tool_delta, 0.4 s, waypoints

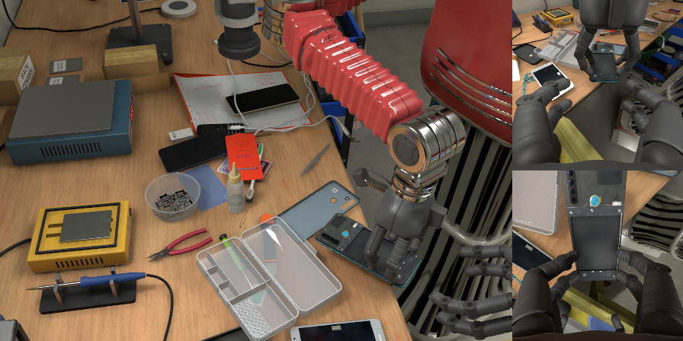R 211 668 512, 0 100 0, 61 0 79, 52, tips 18 -34 146, 18 35 146, -18 35 146, -18 -36 147. L 282 638 434, -68 50 53, 61 0 79, 80, tips 18 48 146, 18 -48 147, -18 -49 147, -18 48 147. Camera 1452, -1 69 73, 100 1 0

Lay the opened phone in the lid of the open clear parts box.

R515485499500500505485t500529490i500459484m500458483r500543483 L500500500500500500501t500500500i500500500m500500500r500500500
